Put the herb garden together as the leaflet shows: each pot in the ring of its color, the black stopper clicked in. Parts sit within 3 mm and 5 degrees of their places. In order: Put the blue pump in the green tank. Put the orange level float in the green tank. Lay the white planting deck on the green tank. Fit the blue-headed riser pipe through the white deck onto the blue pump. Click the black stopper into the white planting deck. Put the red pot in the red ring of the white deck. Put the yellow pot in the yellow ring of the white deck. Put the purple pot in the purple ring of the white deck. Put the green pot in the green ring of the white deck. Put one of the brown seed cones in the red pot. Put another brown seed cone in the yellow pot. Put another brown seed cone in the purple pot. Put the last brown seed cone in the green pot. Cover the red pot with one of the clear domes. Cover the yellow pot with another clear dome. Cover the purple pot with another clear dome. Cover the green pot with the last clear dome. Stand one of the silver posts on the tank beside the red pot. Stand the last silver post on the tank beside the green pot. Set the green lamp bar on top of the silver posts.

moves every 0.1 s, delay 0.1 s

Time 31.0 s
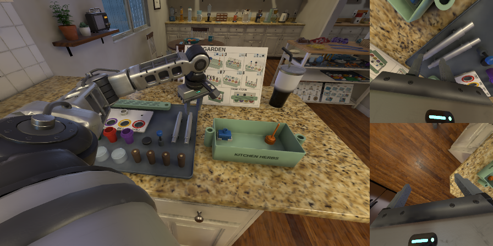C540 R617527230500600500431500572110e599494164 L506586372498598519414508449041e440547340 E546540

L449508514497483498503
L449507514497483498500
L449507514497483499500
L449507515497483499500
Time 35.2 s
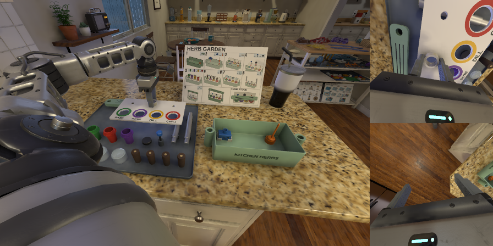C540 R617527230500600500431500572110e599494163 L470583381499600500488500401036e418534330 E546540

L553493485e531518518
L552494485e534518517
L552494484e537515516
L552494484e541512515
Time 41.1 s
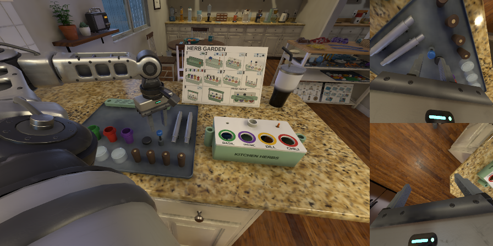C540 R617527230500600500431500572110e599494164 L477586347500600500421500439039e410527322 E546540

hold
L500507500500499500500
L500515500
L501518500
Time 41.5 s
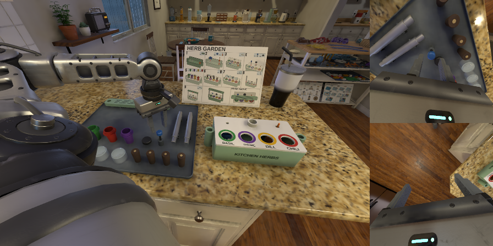C540 R617527230500600500431500572110e599494164 L477588347500600500422500438039e410527322 E546540

L500516500
L500509500
hold
hold
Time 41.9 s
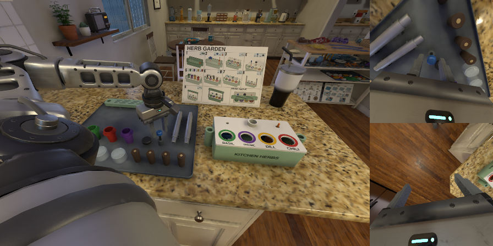C540 R617527230500600500431500572110e599494164 L478594347500600500422500438039e410528323 E546540

L500500500500499500472
hold
L500500500500500500500
hold
hold
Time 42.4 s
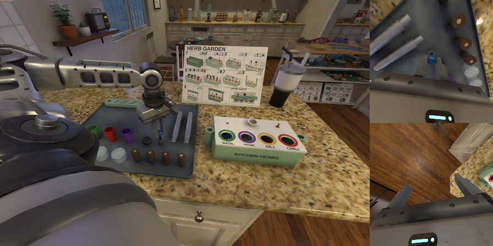C540 R617527230500600500431500572110e599494164 L478594347500600500422500438021e410528323 E546540

hold
L500489500
L502476500
L511468502
L523466503
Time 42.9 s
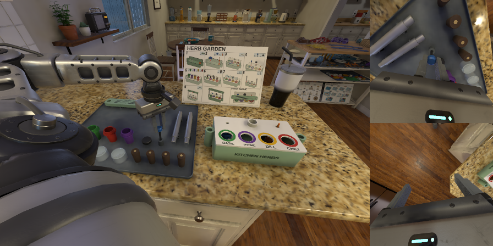C540 R617527230500600500431500572110e599494164 L478587347500600500422500438021e410528322 E546540

L535472505
L544480506e542519533
L548486506
L549488507
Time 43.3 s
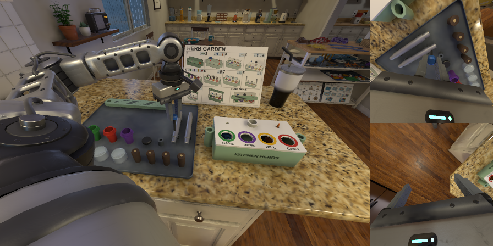C540 R617527230500600500431500572110e599494164 L494576349500600500422500438021e423535333 E546540

L549490506
L550491506e550503517
L550491506e548492513
L550491507e545484509
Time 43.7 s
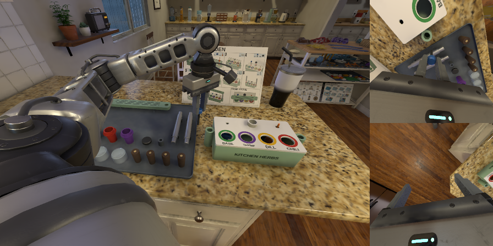C540 R617527230500600500431500572110e599494163 L516572352499600499422499438021e446539343 E546540

L549493507e545482506
L547495506501501500500e544489502
L537500505e535495500
L525505504e523498499
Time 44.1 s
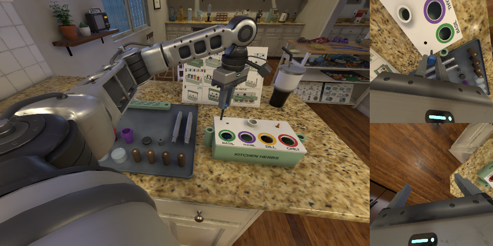C540 R617527230500600500431500572110e599494164 L537569354499600500421499438021e466533345 E546540

L512505502e510503498
L503502501500500499500e502502500
L500501500
hold
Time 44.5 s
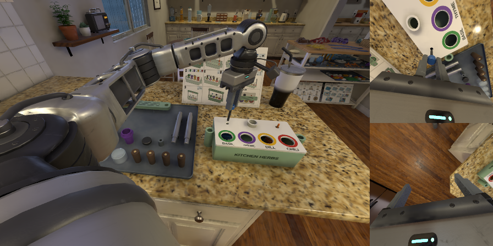C540 R617527230500600500431500572110e599494164 L541570355499600500422500438021e473533345 E546540

hold
L500504500
L500508499500500499500
L500511499
L499513500
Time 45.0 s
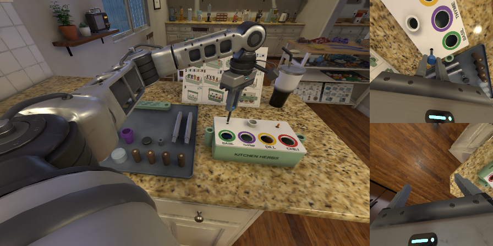C540 R617527230500600500431500572110e599494164 L542572355500600500421500438021e472534345 E546540

L499516500
L500518500
L500519500
L500517500
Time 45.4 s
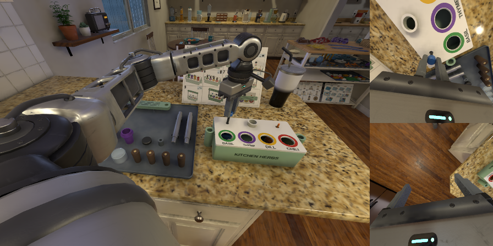C540 R617527230500600500431500572110e599494164 L541579355500600500421500438021e471537345 E546540

L500514500
L500511500
L500506500
L500502500
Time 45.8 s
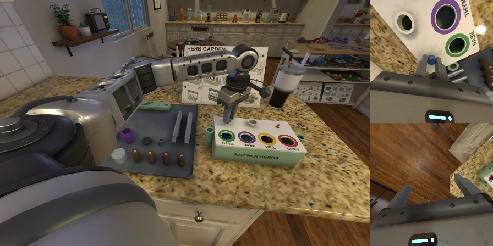C540 R617527230500600500431500572110e599494164 L541585355500600500421501438021e470540345 E546540

hold
hold
L500501500500500500513
hold
hold
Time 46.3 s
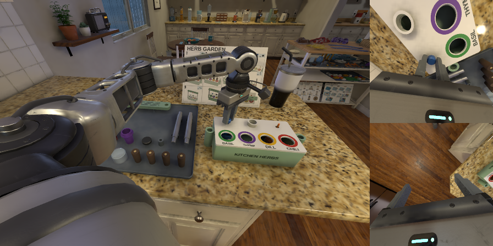C540 R617527230500600500431500572110e599494164 L541586355500600500421500438034e470540345 E546540

hold
hold
hold
hold
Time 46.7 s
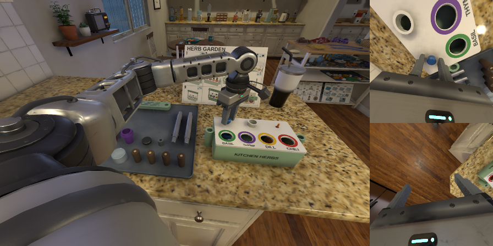C540 R617527230500600500431500572110e599494164 L541586355500600500421500438034e470540345 E546540

L500488500
L496478500500500500503
L480480498
L462490497500500500503
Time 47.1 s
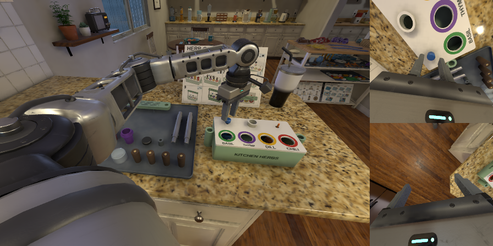C540 R617527230500600500431500572110e599494164 L540580355501600500421501438037e470538345 E546540

L453501496
L452509496500500501503e453498495
L452513496
L452514496499500500500
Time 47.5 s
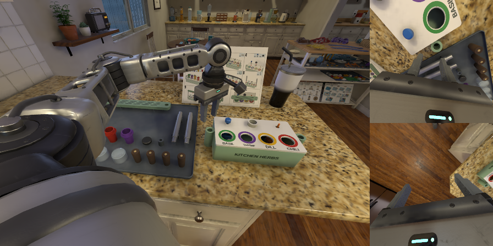C540 R617527230500600500431500572110e599494164 L520581353500600501421501438043e452537344 E546540

L452515496
L453516496499500500505
L453516495
L453515496500500501503
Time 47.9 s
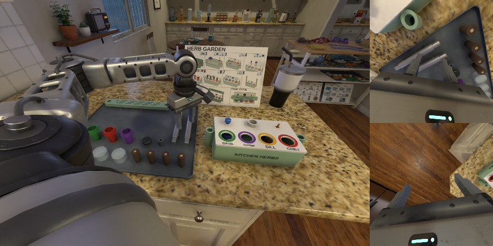C540 R617527230500600500431500572110e599494164 L499588351501600500421501438048e430536337 E546540

L452515496
L452515496
L453515496
L456514496500500500504
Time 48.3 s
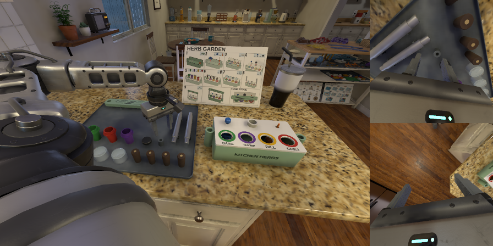C540 R617527230500600500431500572110e599494164 L478594350500600500421500438051e413531325 E546540

L463512497
L474509498
L486504499e494499491
hold
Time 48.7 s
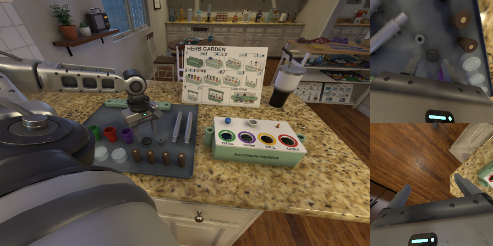C540 R617527230500600500431500572110e599494164 L464599348500600500421500438055e404525314 E546540

L500500500
hold
L500501500
L500507500
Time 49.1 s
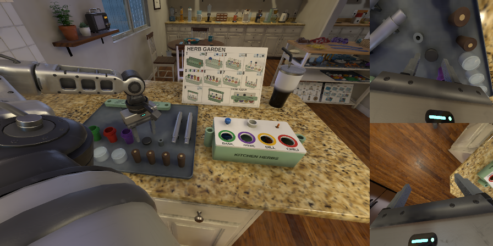C540 R617528230500600500431500572110e599494163 L463599348500600500421500438055e403526313 E546540

L500514500499500500500
L500516500
L500514500
L500508500
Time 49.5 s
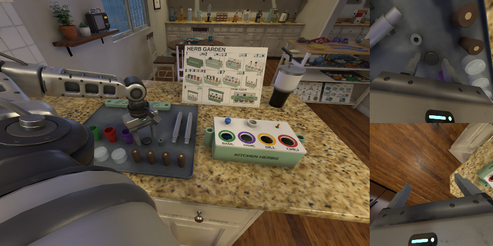C540 R617528230500600500431500572110e599494163 L463605348500600499421499438055e404526315 E546540

hold
hold
L500500500500500500472
hold
hold
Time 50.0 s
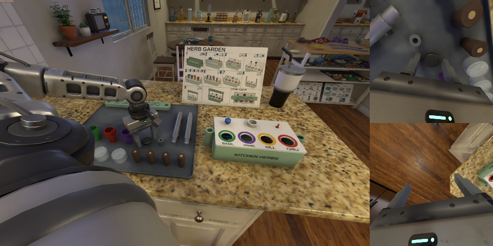C540 R617528230500600500431500572110e599494163 L463606348500600499421500438040e404526315 E546540

hold
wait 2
L507489500
L516478501
L530473502
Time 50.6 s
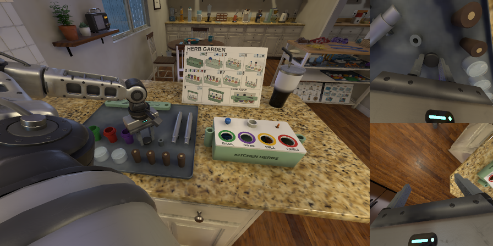C540 R617528230500600500431500572110e599494163 L465604348500600499421500438037e405527316 E546540

L541472502
L547472502
L549473503
L550475503
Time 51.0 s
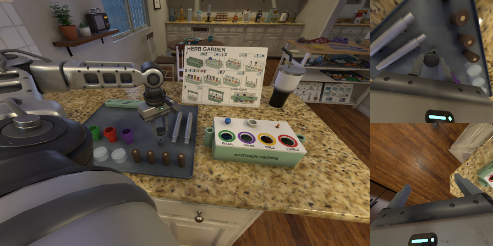C540 R617528230500600500431500572110e599494163 L481592349500600499421499438037e413531325 E546540

L550476503
L551479502
L552481502
L554485502e555501520
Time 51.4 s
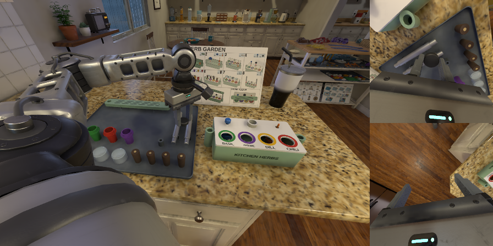C540 R617528230500600500431500572110e599494163 L503582350500600499421499438037e432536338 E546540

L554487503
L554490503
L555494502
L556498503
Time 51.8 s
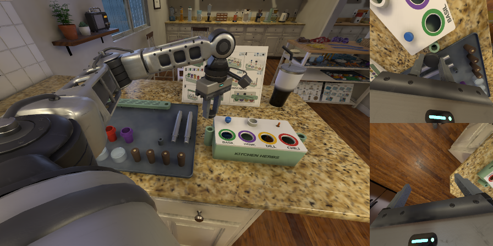C540 R617526230500600500431500572110e599494164 L526575351499600499421499438037e456535345 E546540

L556500503
L555503503
L552505503
L542509503
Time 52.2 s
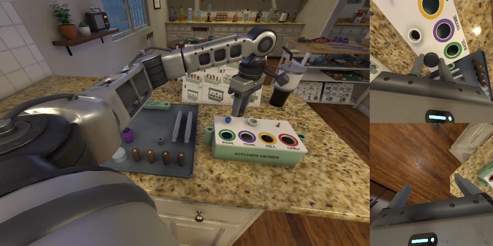C540 R617526230500600500431500572110e599494164 L551574352499600499421499438037e481535343 E546540

L529511502
L514508501
hold
hold
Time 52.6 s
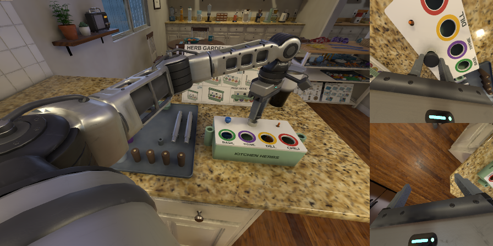C540 R617526230500600500431500572110e599494164 L564578352500600499421499438037e494535339 E546540

hold
hold
hold
L500505501
L500510500
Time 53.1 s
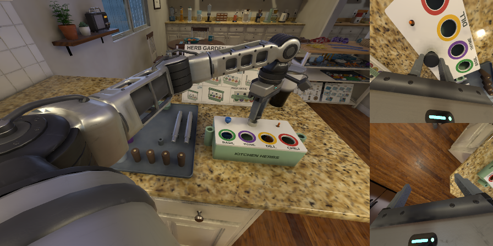C540 R617526230500600500431500572110e599494164 L564578353500600499421500438037e494535339 E546540

L500511500
L500510500
L500509500
L500509500
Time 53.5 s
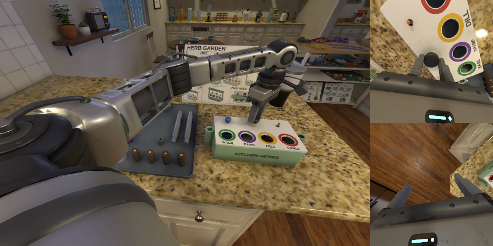C540 R617526230500600500431500572110e599494164 L564582353500600499421500438037e494537339 E546540

L500509500
L499512500e499500501
L499515500e498504500
L499518500e500506500
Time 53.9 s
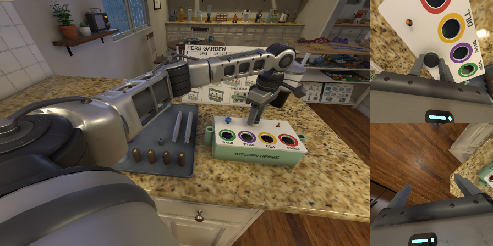C540 R617527230500600500431500572110e599494164 L564583353501600500421501438037e494537340 E546540

L500518500e500508499
L500517500
L500512500
L500507500
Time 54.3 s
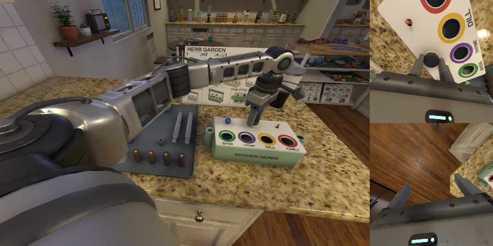C540 R617528230500600501431500572110e599494164 L564585353501600500421501438037e494539340 E546540

L500502500
L500498500
L500497500
L500497500
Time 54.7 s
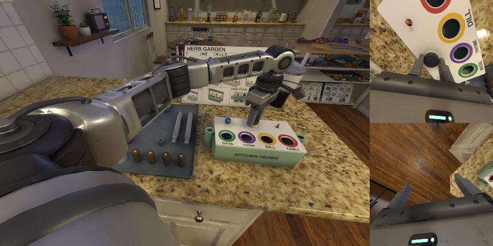C540 R617528230500600500431500572110e599494163 L564584353501600500421500438037e493538339 E546540

hold
hold
L500500500
L500501500
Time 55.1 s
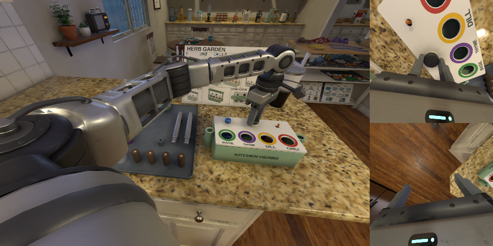C540 R617527230500600500431500572110e599494163 L564584353500600500421500438037e494538339 E546540

hold
hold
L499500500500499501514
hold
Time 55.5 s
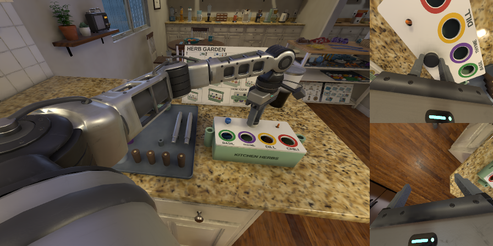C540 R617528230500600500431500572110e599494163 L564584353500600500421500438042e494538339 E546540

hold
hold
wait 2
L498488500
L492477500
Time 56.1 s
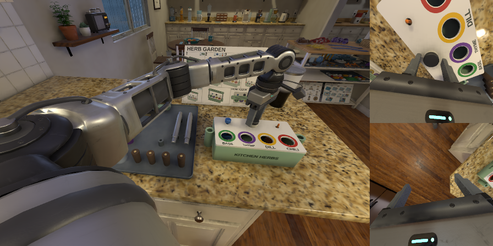C540 R617528230500600500431500572110e599494163 L564584353499600500422499438051e494538339 E546540

L475478500
L457487499
L447495500e448499514
L445501500
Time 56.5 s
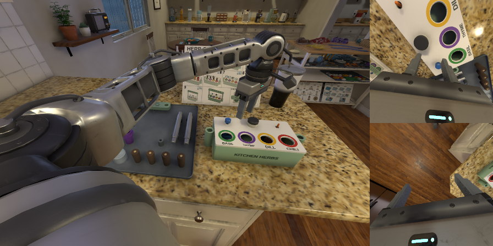C540 R617527230500600500431500572110e599494163 L551576353500600500422500438051e484536343 E546540

L446505499
L446506499
L445507499
L445508499
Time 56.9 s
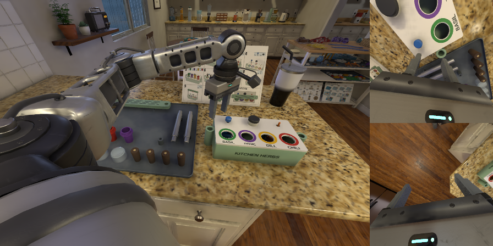C540 R617526230500600500431500572110e599494164 L527576353500600500422500437051e460535345 E546540

L446507500
L446507500e448494483
L446507499e450491479
L446507499
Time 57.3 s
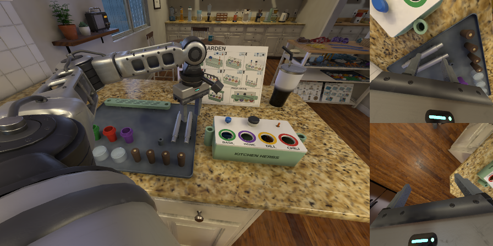C540 R617527230500600500431500572110e599494164 L503580353500600500422500438051e436536340 E546540

L446507500
L447506500
L447506499
L446506499
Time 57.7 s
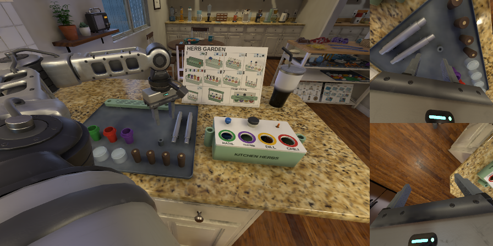C540 R617527230500600500431500572110e599494164 L480583353500600500422500438051e415532328 E546540

L446507500
L447507500e473488461
L447506500e477490461
L446506500500501500503e480492461
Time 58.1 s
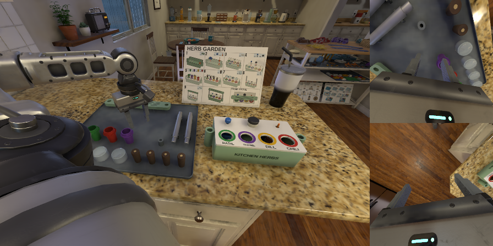C540 R617527230500600500431500572110e599494164 L456586352500600500422500438051e401525311 E546540

L446506500
L449506500500500500500
L458505499
L469504500
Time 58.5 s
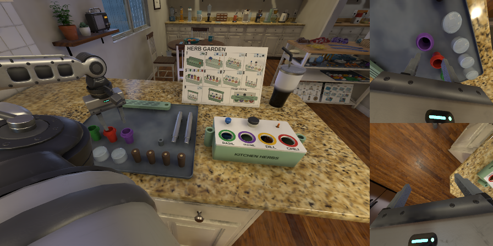C540 R617527230500600500431500572110e599494164 L434589352500600500421500438054e394522295 E546540

L484502500
L495501500
hold
hold
L501506501
